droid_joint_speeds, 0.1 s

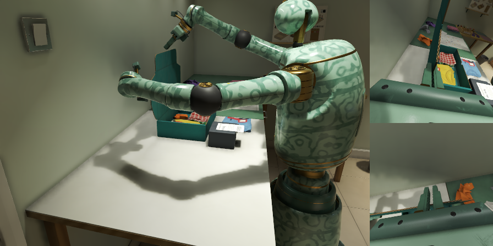R joints 123 9 -77 57 97 -93 65, 733 -50 1165, 70 12 -71, 20 -98 2, 9. L joints 99 50 -82 64 -52 81 -101, 651 236 1000, 17 -91 -37, -98 -19 1, 2. Torso joints 210. Base. Camera 91 1106 1266, 40 -84 -37, -91 -42 0

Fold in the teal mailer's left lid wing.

[-0.03, -0.01, 0.00, -0.02, -0.04, 0.04, -0.03, 0.92, 0.00, 0.00, 0.00, 0.00, 0.00, 0.00, 0.00, 1.00, 0.000, 0.000, 0.000, 0.00]
